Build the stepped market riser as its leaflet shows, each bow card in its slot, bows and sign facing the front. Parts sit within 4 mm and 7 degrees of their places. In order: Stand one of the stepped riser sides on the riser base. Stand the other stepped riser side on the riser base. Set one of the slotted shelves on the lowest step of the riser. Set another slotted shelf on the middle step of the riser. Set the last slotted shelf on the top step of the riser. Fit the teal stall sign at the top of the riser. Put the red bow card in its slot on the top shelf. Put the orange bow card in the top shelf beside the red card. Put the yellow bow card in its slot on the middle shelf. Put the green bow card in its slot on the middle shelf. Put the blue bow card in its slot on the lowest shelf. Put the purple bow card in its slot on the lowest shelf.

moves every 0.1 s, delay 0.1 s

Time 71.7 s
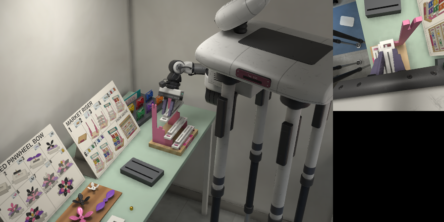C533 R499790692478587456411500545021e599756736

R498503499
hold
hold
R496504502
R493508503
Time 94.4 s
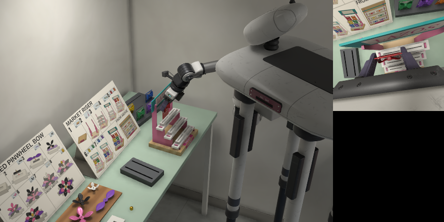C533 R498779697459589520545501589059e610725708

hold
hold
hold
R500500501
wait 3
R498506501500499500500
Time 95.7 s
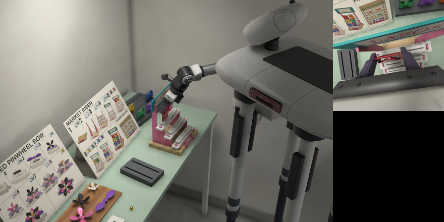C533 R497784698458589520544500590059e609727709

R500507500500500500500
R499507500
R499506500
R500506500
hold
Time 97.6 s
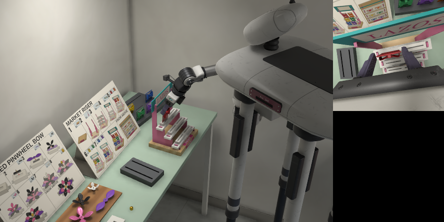C533 R500783697458588521544500590064e612727708

R528491516
R530500528501500502500
R529507537502501505500
R526513543503503507500
R522517546504503508500
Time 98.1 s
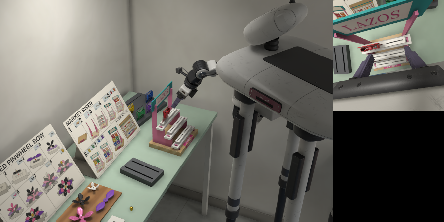C533 R514780707455586522545500589077e631729698

R516519548505503509500
R511520549505503509500
R505522549505503509500
R499523549505503508500
R492523549505503508500
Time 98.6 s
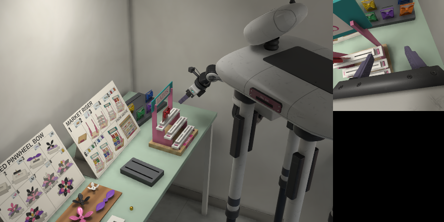C533 R522790733443576532550501587077e643745690

R485523548506503509500
R480523546506504509500
R475521543505504508500
R470519540504503507500
R465517537503502505500
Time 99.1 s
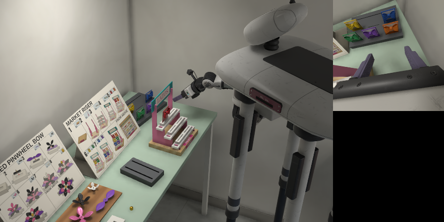C533 R514803759435563542554501584077e633761694

R465513531502501503500e462507519
R469509522
R478504512
R489500504
hold
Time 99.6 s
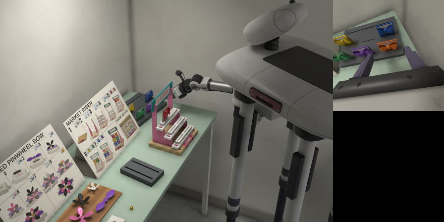C533 R498809773432559544556501583077e616766702

hold
hold
hold
R493506505501500500500
R486511509
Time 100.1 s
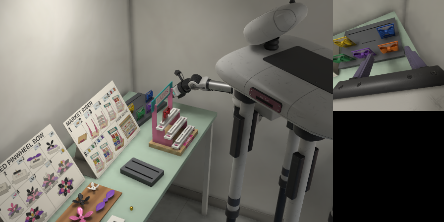C533 R497809773432559545556501583077e616766702

R482514510
R483514511
R485512510
R488510508
R493506505
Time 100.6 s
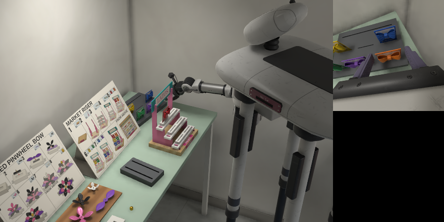C533 R489816779432559545555501583077e606768705

hold
hold
R501500500501500500460
R500500500500500500460
R500500500500500500460
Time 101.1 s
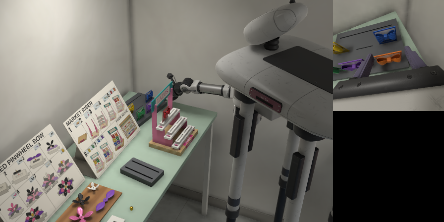C533 R488817780432558545556500583077e603769705

R500500500500500500460
R500500500500500500460
R500500500500500499490
R500499500500500499490
R500489499500500500490
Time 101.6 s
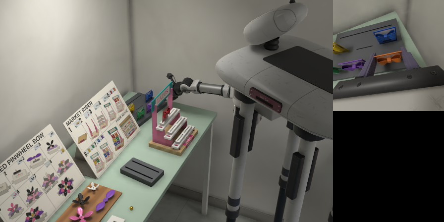C533 R488817780433559545556500583059e603769705

R500478499
R501474500
R500476500
R499485500
hold
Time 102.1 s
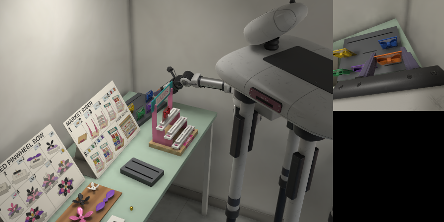C533 R488806780433558545556500583059e605764707

R500500500
hold
R502500499
R510496494e513495498
R521490488
R531484480
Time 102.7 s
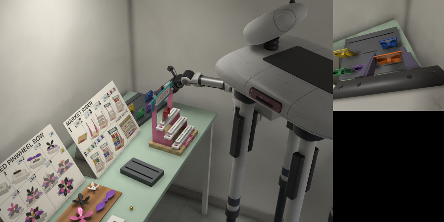C533 R489805779433558545556500583059e607763706

R536479473500499500500
R537477468499497500500
R535477465499497499500
R532477462499497499500
R530477459499496499500e537486477
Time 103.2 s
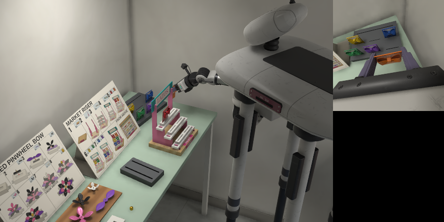C533 R508795764432559544554500584059e629759698

R526478456499496500500e535484476
R521478454499497500500
R515480451499497499500
R508482449499496499500
R497485450
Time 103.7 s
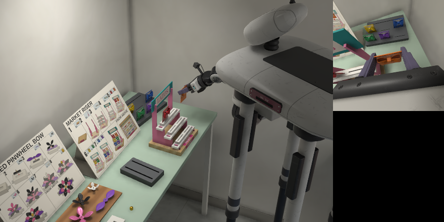C533 R521783740430560539549500587059e647752685

R487489452499497500500
R476496460499497499500
R469502470
R470505483
R475507493
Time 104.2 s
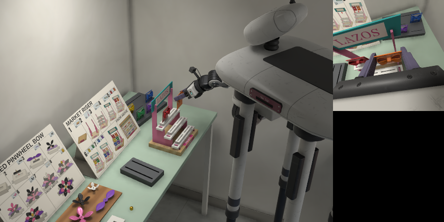C533 R512778717429561535545501589059e644754688

R486505498
hold
R500499500
hold
R499501500
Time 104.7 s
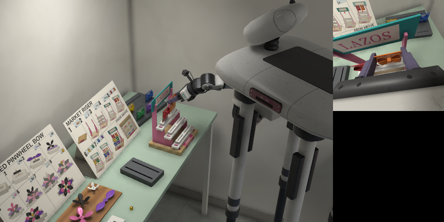C533 R506780715429561535545501589059e637757692

R497503499501499501500
R496506499e499503500
R497506499
R499506500
R500507500
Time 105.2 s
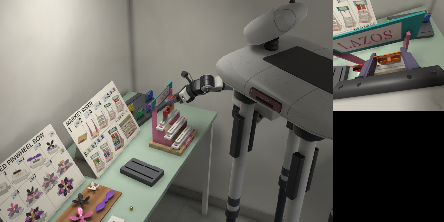C533 R504782715428560535544500590059e637758693

R500507500
R500507500
R499507501
R499506501
R499505500
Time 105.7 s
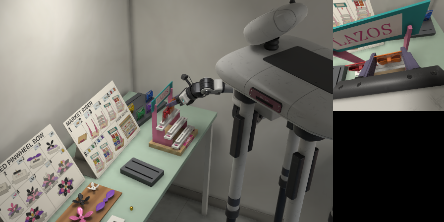C533 R504786715428560535544500590059e637760692

R500504500
hold
hold
R499500500500500500510
R499500500500500500505
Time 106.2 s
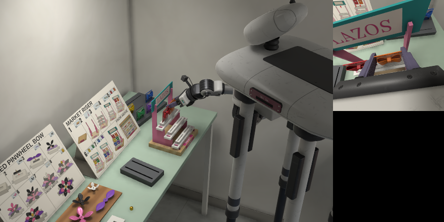C533 R504787715428560535544500590059e637761691

hold
hold
hold
hold
R502499500
R508494497
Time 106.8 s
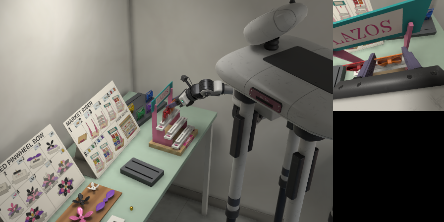C533 R504787715428560535544500590064e637761692

R514487493
R513482494
R508478498
R501467503e501474506
R495457508e495465512
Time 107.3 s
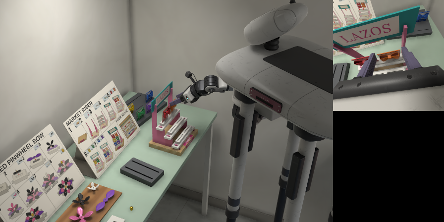C533 R509780713428560535544500590064e641756689

R486453512e486463518
R479456515
R471467517
R465479518
R460494519
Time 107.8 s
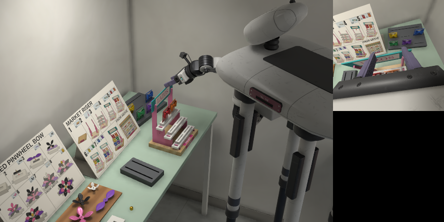C533 R501758720428560535544500590064e632739699

R456506520
R454517520
R455524520
R457526520
R460523519
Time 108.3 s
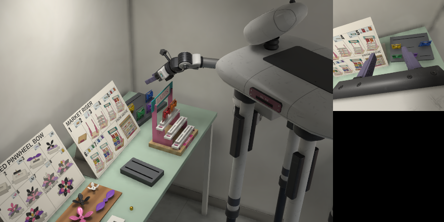C533 R477762730428560535544501590064e609740709

R467513517
R476504513e478498504
R488500508
R497500503
hold
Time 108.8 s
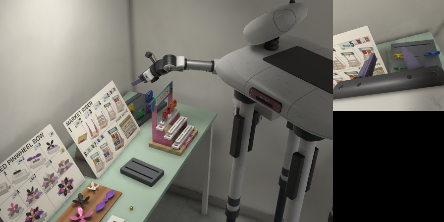C533 R462767738428560535544500590064e594742713

R500500500
hold
Re501484501
Re502466499
Re501459498
Re498462497
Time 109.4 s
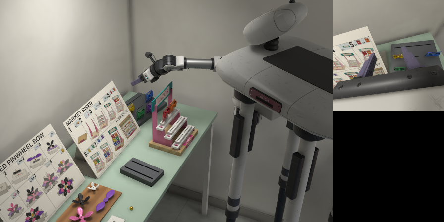C533 R461767738428560535544500590064e594735712

Re497459495
Re495461493
Re493463492
R500500500e492465491
Re490467490
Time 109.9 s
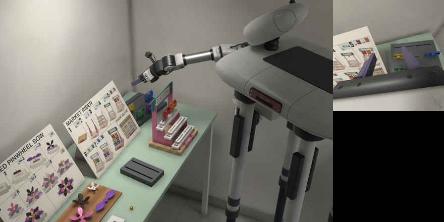C533 R461767738428560535544500590064e592714709

Re493477492
hold
hold
R509497498500500499513e510502500
R518495497499500498500e520505500
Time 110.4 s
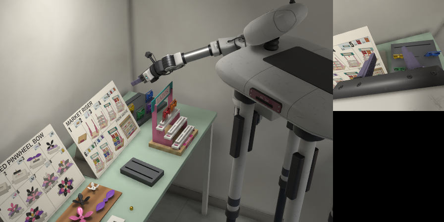C533 R461767738428560535544500590064e589705706

R524499501497501496500e521505499
R524507506496502493500e515506500
R518518511495502490500e504516505
R510527513494502488500e492519508
R500533514492503487500
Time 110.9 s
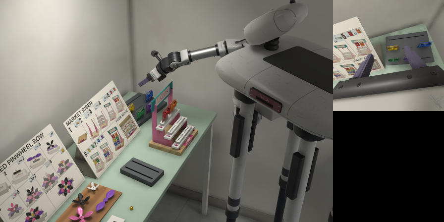C533 R472770740436569533546500589077e597709707

R492536513492503485500
R486536511491503484500
R483534509491504485500
R481534507491504485500
R479533507491503485500
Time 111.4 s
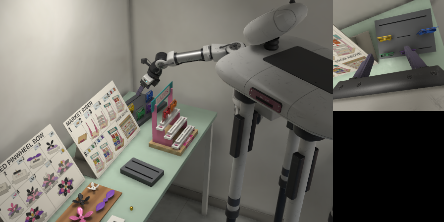C533 R468789747459588524552501586077e578718711

R475532506493503488500
R473531506494503491500
R477525506497502495500
R482518505
R490509504501500500500
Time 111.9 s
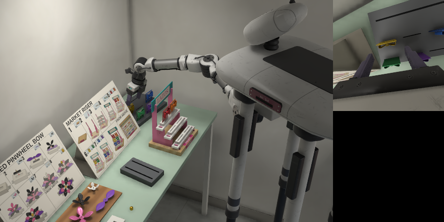C533 R455806750478597513556501583077e550732707

hold
R500499501
hold
hold
hold
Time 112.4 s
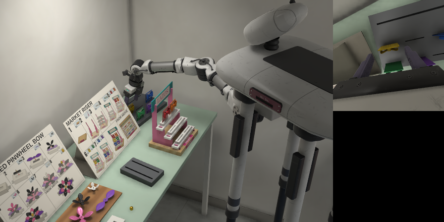C533 R453808750479597514556501583077e546734706

R497510502501500500500
R495521504
R494525503501500500500
R495522503
R498512502
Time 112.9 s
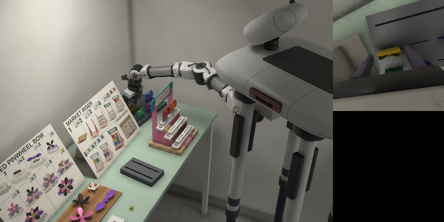C533 R451816752479597515556500583077e543739704

R499504501
hold
R500500499500500500460
R500500500500500500460
R500500500500500500460
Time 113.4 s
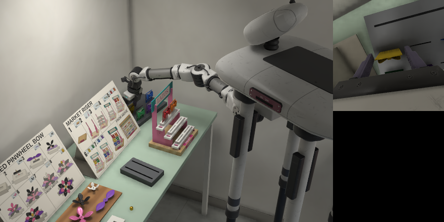C533 R450818752478596515556499583077e542741704

hold
hold
R500500500500500500460
R500500500500500500490
R500500500500500500490
R500498500500500500490
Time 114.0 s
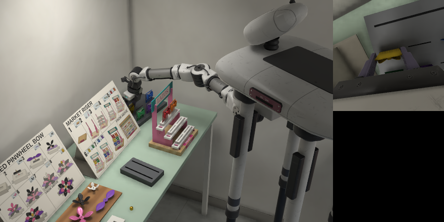C533 R450818752478596515556499583059e542741704

R500488500
R500478500
R500474500
R500476500
R500486500
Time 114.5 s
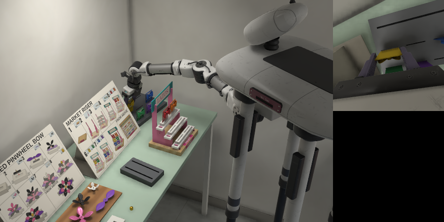C533 R450809752478596515556499583059e543737704

R500495500
hold
hold
R508491497
R517481493
R524468491
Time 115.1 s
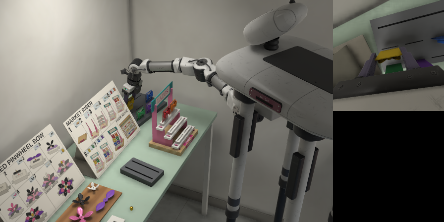C533 R451806751479596515556499583059e545733705

R526461489
R527457488499499500500
R526456486
R526455485499498499500
R526456483499498499500
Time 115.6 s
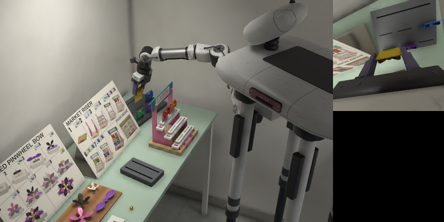C533 R465785746478596515555500583059e564717709

R526457481499498499500e530478497
R526458480499498499500e530486498
R526459479499498499500e530495500
R526460476499498499500e529501501
R528463473499498499500e529499499
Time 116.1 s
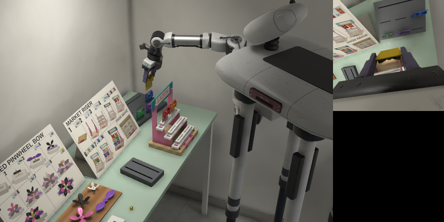C533 R479762735478597514552499585059e580707708

R529467471499498499500e528500498
R530472467e528502498
R531479464499498499500e529499496
R531490461
R529502460499498499500
